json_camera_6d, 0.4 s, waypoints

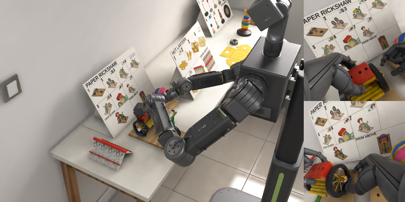R 15 49 1829, -38 85 -37, -82 -12 56, 18, tips 13 18 104, 13 61 105, 5 37 62, -8 34 56, -18 33 49. L -35 67 1743, 16 58 80, 86 32 -40, 43, tips 13 -10 105, 20 -66 105, 6 -66 105, -9 -35 48, -18 -34 44. Base. Camera 1984, 0 -80 -60
{"right": {"position": [0.015, 0.049, 1.829], "rotation": [-0.433, -0.520, -0.737, -0.818, -0.117, 0.563], "gripper": 0.018, "thumb": [0.013, 0.018, 0.104], "index": [0.013, 0.061, 0.105], "middle": [0.005, 0.037, 0.062], "ring": [-0.008, 0.034, 0.056], "little": [-0.018, 0.033, 0.049]}, "left": {"position": [-0.035, 0.067, 1.743], "rotation": [0.487, -0.747, 0.452, 0.859, 0.316, -0.403], "gripper": 0.043, "thumb": [0.013, -0.010, 0.105], "index": [0.020, -0.066, 0.105], "middle": [0.006, -0.066, 0.105], "ring": [-0.009, -0.035, 0.048], "little": [-0.018, -0.034, 0.044]}, "base": [0.000, 0.000, 0.000]}

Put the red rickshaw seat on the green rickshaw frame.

{"right": {"position": [0.015, 0.049, 1.829], "rotation": [-0.433, -0.519, -0.737, -0.818, -0.117, 0.563], "gripper": 0.018, "thumb": [0.012, 0.018, 0.104], "index": [0.013, 0.061, 0.105], "middle": [0.006, 0.036, 0.062], "ring": [-0.008, 0.034, 0.056], "little": [-0.018, 0.033, 0.050]}, "left": {"position": [-0.035, 0.076, 1.749], "rotation": [0.484, -0.737, 0.472, 0.863, 0.312, -0.397], "gripper": 0.028, "thumb": [0.013, -0.018, 0.104], "index": [0.020, -0.063, 0.105], "middle": [0.005, -0.062, 0.105], "ring": [-0.009, -0.035, 0.048], "little": [-0.018, -0.034, 0.043]}, "base": [0.000, 0.000, 0.000]}
